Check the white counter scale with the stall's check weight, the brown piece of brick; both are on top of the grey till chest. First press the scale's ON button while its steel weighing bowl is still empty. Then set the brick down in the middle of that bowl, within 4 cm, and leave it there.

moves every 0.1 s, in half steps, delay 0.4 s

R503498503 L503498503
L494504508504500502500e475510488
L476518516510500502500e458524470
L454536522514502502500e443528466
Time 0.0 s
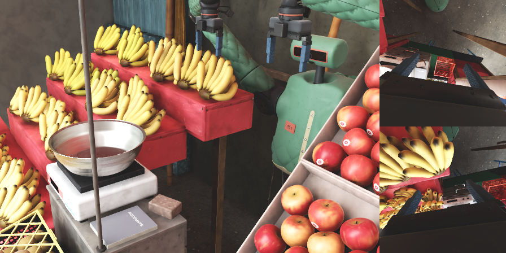C522 R520579622500600500557500418110e518553745 L570566520500600500558500418110e689552505

L434552529520502504500e435522469
L425560534520500504500e436518478
L422560537519500506500e436516482
L422560537516500509500e434516486
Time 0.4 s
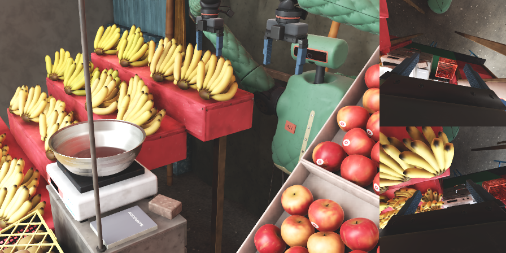C522 R521578623500600500557500418110e518554745 L567569522499600505557504418110e686555502

L424560538511498509500e434514488
L425562534507496509500e435514491
L425564530504496510460e431512494
L422564526502496512460e432512496
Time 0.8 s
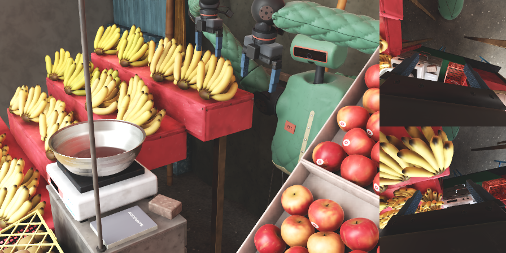C522 R520579622500600500558500418110e518553745 L550582528496598519557517419110e675558497

L423564525497496512460e430508502
L422568522493496512460e429506505
L424566521491496511460e429504510
L424570521488494513460e425502515
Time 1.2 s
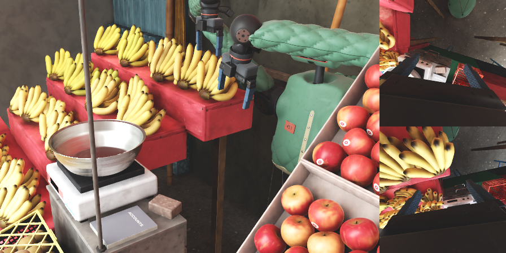C522 R520578623500600500558500418110e518553746 L533596535490597523557525422110e663561496

L425570519484496513460e423500520
L427570515480496511460e420496526
L428570512478496511460e418496531
L429572510474498511462e415494539
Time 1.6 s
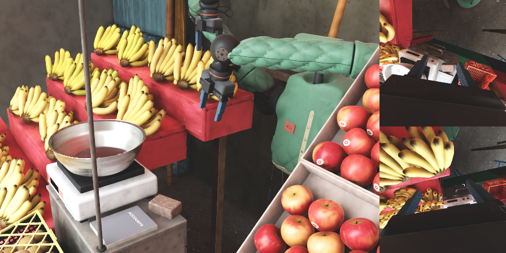C522 R520579622500600500557500418110e518553745 L516611539482597518558526422070e651561497

L430574506471498512500e410492545
L436570504470500509500e412490551
L441566502468500509500
L452556500472500506500
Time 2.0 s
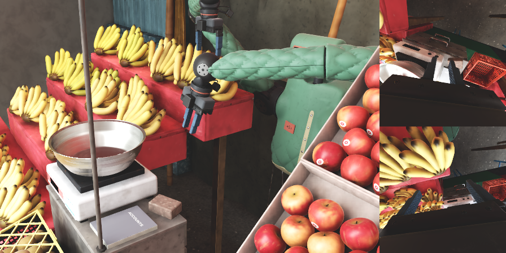C522 R520579623500600500557500418110e518553746 L500627542474596504558519421020e637559503

L470536499481500505500e440512525
L486516497488500504500e462520504
L500506496e475518498
Le481514499
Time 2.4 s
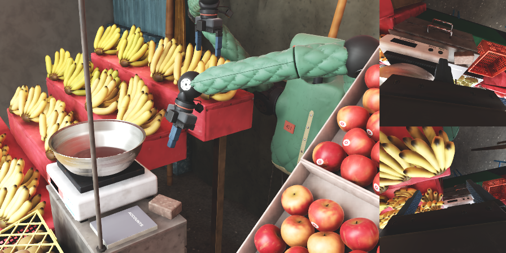C522 R520579623500600500557500418110e518553746 L485642544468593483557505418000e622556514

hold
hold
hold
hold
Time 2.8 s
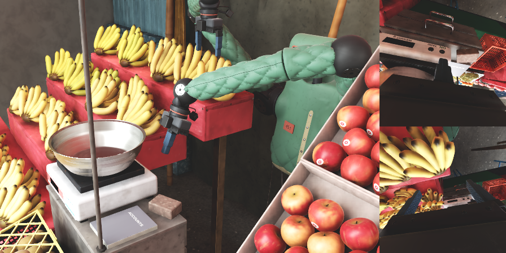C522 R520579623500600500557500418110e518553745 L482646543467591476557500418000e616556517

L504494500
L507494499
hold
hold
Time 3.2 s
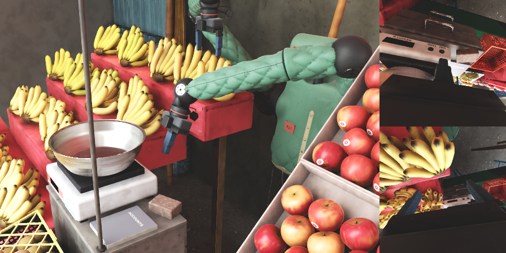C522 R520579623500600500557500418110e518553746 L482646543467591476557500418000e615556517

hold
L500520500
L498544499
L496572494e460560466
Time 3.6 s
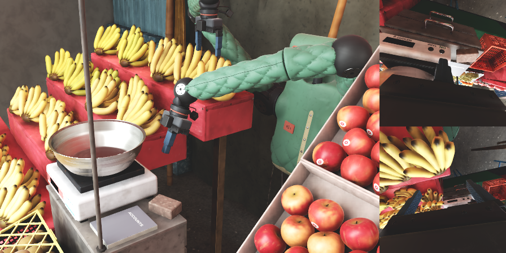C522 R520579623500600500558500418110e518553745 L482646543467591476557500418000e616556517

L494582489e456568460
L491578485e456558476
L486556486e458540491
L482536486e463536496
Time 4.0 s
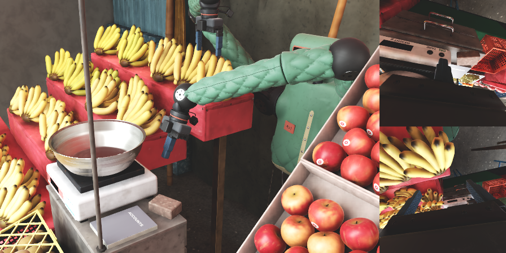C522 R520579623500600500557500418110e518553745 L481652543467591476557499418000e614558516

L480512485e468530498
L487502488e475524498
L494498493
L497496492
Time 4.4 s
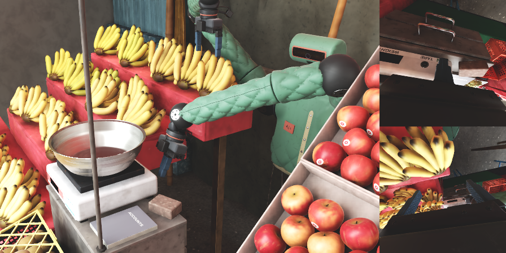C522 R520579622500600500558500418110e518553745 L478668540467591477557500418000e607568511

L497498492
L497498492
L502496494
L516492498504500495500
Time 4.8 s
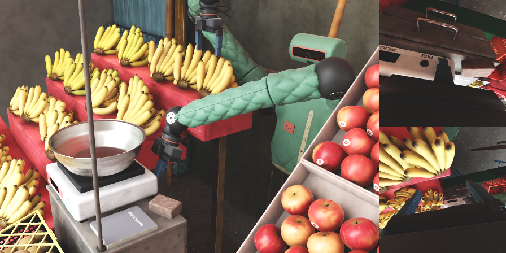C522 R520579623500600500557500418110e518553746 L475669538467591476557499418000e604570511

L530488500508500490500
L534488501508500490500
L530490501506500492500
hold
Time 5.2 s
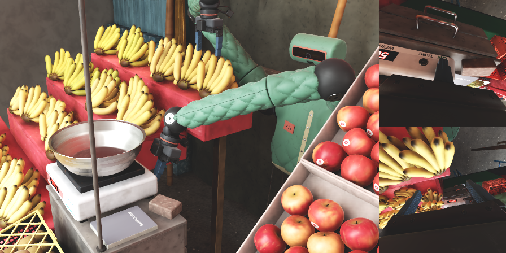C522 R520579623500600500558500418110e518553745 L474669537467592477557500418000e604571511

L508496501
hold
hold
hold
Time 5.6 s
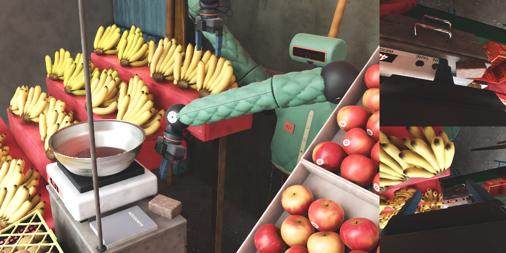C522 R520579623500600500557500418110e518553746 L480667537474595481557500418000e607572508

hold
L506496496
L507496494
hold
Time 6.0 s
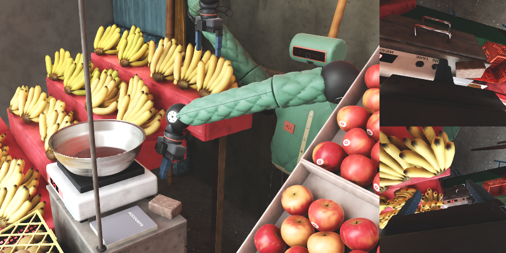C522 R520579623500600500558500418110e518553746 L480667538474595481557500418000e607572508

hold
hold
L504498502e485506505
Le484488524
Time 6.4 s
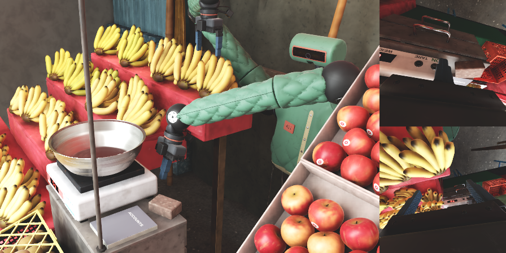C522 R520579623500600500558500418110e518553745 L480667537474595481557500418000e608572507

Le483468541
Le481462551
Le478462554
Le477470551
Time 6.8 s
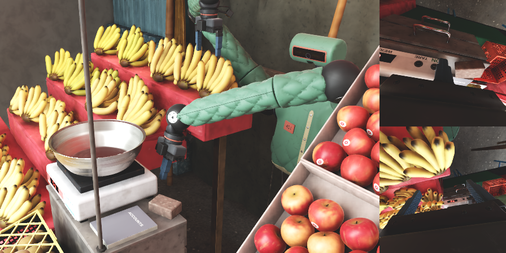C522 R520579623500600500557500418110e518553746 L480667537474595482557500418000e608571508

hold
Le483506510
hold
hold
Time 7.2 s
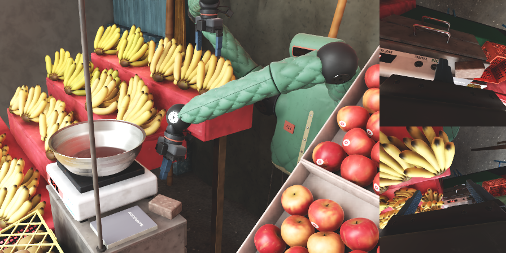C522 R520579623500600500558500418110e518553746 L480667537474595481557500418000e607561518

hold
L517488485504500495500e498532462
L529480466508500490540e514554428
L542478439510500487540e529582397
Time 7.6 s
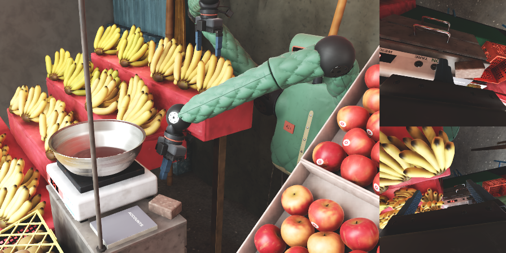C522 R520579623500600500558500418110e518553745 L480667537474595481557500418000e606558523

L550476421511498483540e534598391
L545476417513490484540e525574424
L534480427512482487540e511554453
L516484455506472492540e492544473
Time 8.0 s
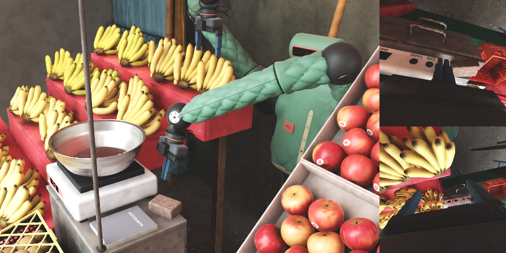C522 R520579623500600500557500418110e518553745 L483665533479596485557500418014e610561516

L500496500500500500527
R507498494 L499502491
L503502493
hold
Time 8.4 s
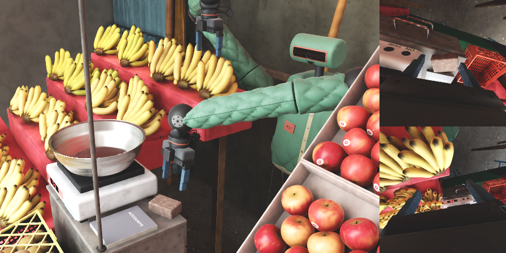C522 R520579623500600500557500418110e518553745 L491661520488599491561500421093e618574499

hold
L505488504505500493500
R504498500 L508480506511500485500
L511476505515500480500
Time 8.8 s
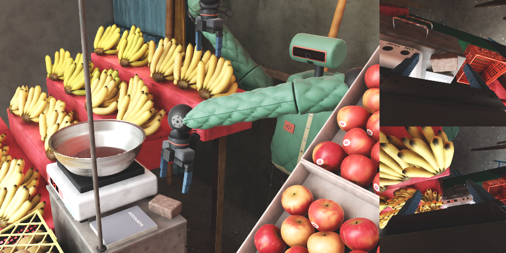C522 R520579622500600500558500418110e518553745 L490662518488599491561500421110e618574499

L512476503517498479500
L513476499517496479500
R506496500 L515478495517492479500e464524505
L513484490516488481500e461524506
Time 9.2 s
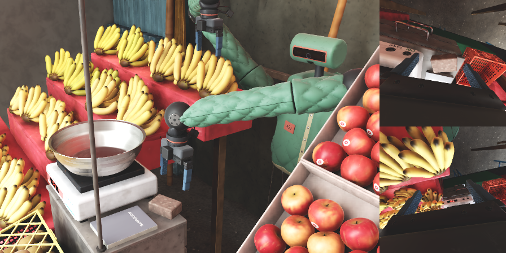C522 R520579622500600500557500418110e518553745 L491659520495600496561500421110e617575499

L506486485516484483500
L498494478514480486500
L491502475511478489500
L485510472507476494500
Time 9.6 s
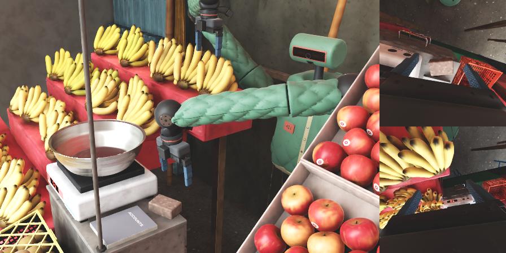C522 R520579622500600500558500418110e518553745 L493655519510599509565500424110e613578499

L480514475501476498500
L480520479500480500500
L485522485500486500500e464526509
L493514491500492500500
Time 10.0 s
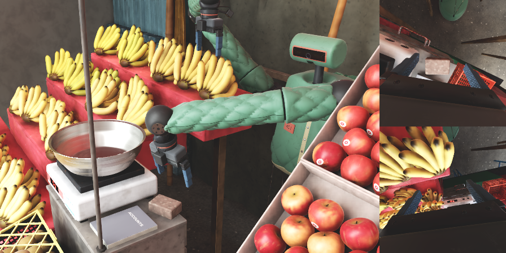C522 R520579622500600500557500418110e518553746 L491655515518596520575500434110e609582499

L499502497
hold
L504496500499500502500
hold
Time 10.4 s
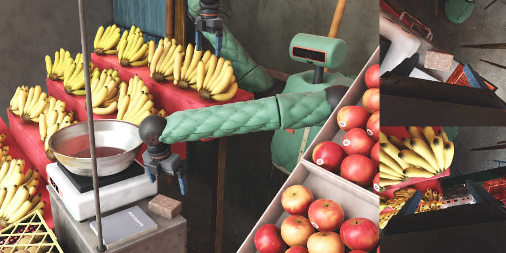C522 R520579622500600500558500418110e518553746 L486659510516596523583500445110e605586499

hold
L501516498
L499536497
L497550497500502500500
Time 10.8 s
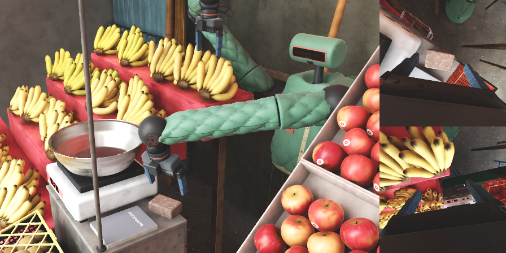C522 R520579623500600500558500418110e518553746 L486659510515596523584500445110e605586499

L498550495e469552492
L499546497500502500500e474560485
L502540496e477554488
L503532497
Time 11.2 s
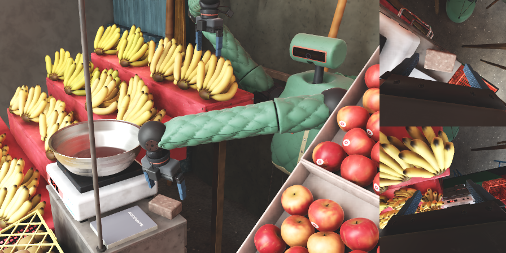C522 R520579623500600500557500418110e518553746 L486665510515596523584500445110e604588498

L504526500
L504512502
hold
hold
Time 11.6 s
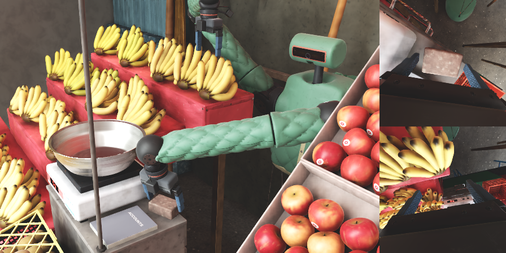C522 R520579622500600500558500418110e518553746 L484675509516596523583500444110e602596495

L503498499500500500460
L503498497500500500460
L505498498500500500460
L504496500500500500460
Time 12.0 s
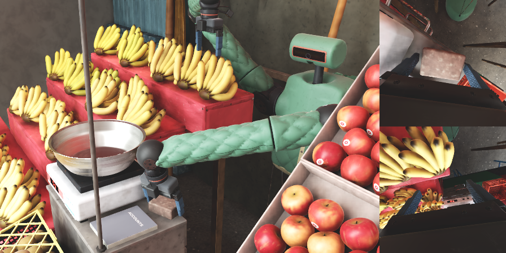C522 R520579623500600500558500418110e518553746 L484677509516596522583500444110e602598495

L504496500500500500490
L504496500500500500490
L504496500500500500490
hold
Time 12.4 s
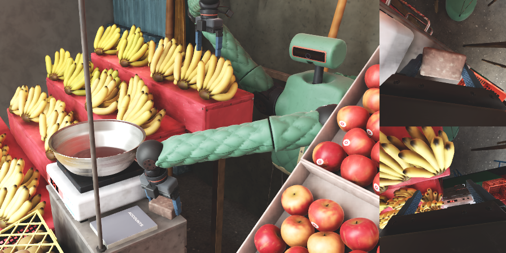C522 R520579622500600500557500418110e518553746 L484678509516596522583500444090e601598495

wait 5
L504496502
hold
hold
hold
L506474500502500501500
L506450500503500499500
L508422501505500498500e485488515
L509406504506500496500e484484519
L511392505e487476521
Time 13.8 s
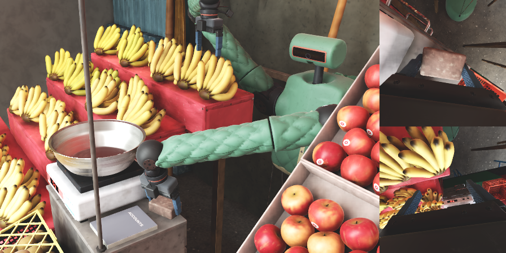C522 R520579622500600500558500418110e518553746 L484678509516596523583500444090e601598495

L511394505500500500500e489474521
L510392502e490472524
L510394502497500501500e488474525
L508396501e485476526
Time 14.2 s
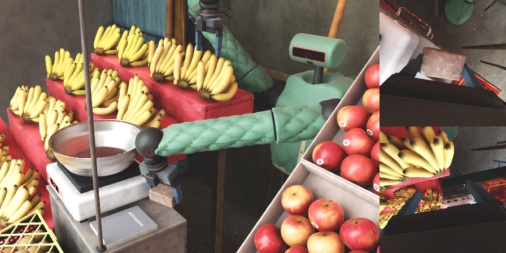C522 R520579622500600500557500418110e518553746 L485664510517595526583500444090e603593496

L504396502497498503500e479476530
L491398505497494503500e468480537
L478408512497488501500e453486546
L459434520497480501500e437498548
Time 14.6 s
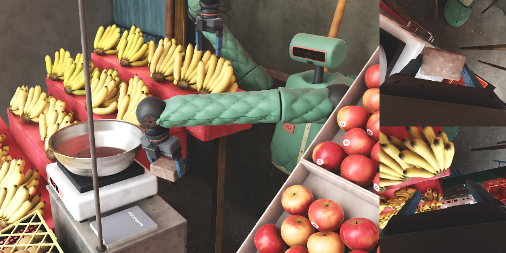C522 R520579623500600500557500418110e518553746 L486642511517595525583500444090e606584500

L450464527499474502500e429508547
L456488523500478500500
L472494515500486500500
L491496505499492502500
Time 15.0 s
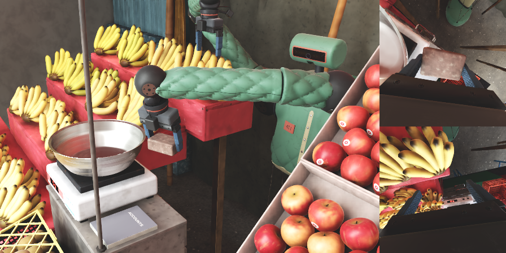C522 R520579622500600500557500418110e518553746 L484622512515596524585500448090e604577506

L503494499
hold
hold
hold
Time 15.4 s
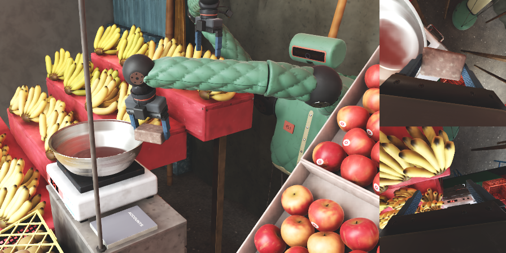C522 R520579623500600500558500418110e518553745 L474618517511596525592499461090e596576513

hold
L501498503
L502498501
L504496500
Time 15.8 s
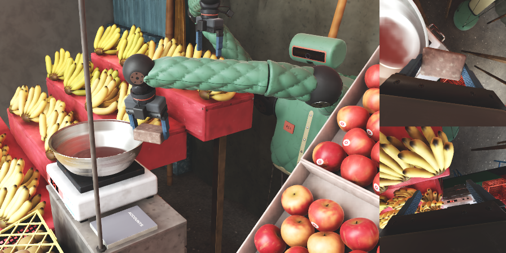C522 R521579622500600500558500418110e518553746 L474618517510596525593500463090e597576512

hold
hold
hold
L491494507500492500500
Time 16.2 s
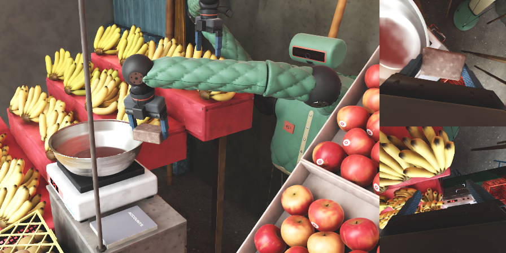C522 R520579623500600500557500418110e518553746 L473618517510596525593500463090e596576513

L475496514500484500500
L459496522500476500500
L451496525502468501500
L446494527502464501500
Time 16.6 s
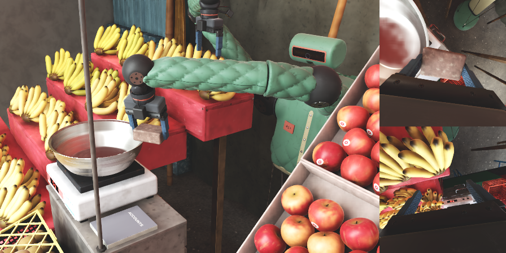C522 R520579622500600500558500418110e518553746 L474618517510596525593500463090e596576513

L446494526500464500500e432528554
L446494527499464502500
L447492528499464502500
L448496526500462500500
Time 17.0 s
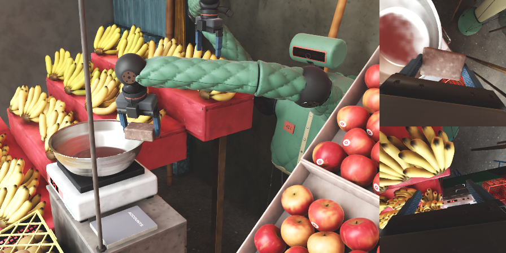C522 R520579623500600500557500418110e518553746 L465618521506596527598500479090e589578518

L449504524500462500500
L452514522499464502500
L458526519499464502500
L463540515500464500500
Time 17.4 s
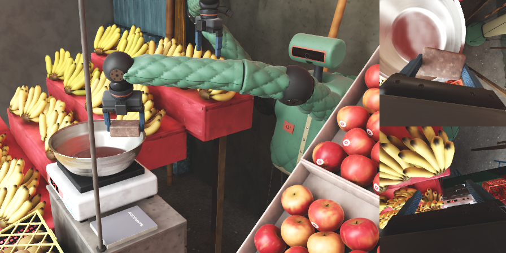C522 R520579622500600500558500418110e518553745 L452618527499596527600500506090e580580526

L469550513500464500500
L474560511499464502500
L478568511499464502500
L482568508499466502500
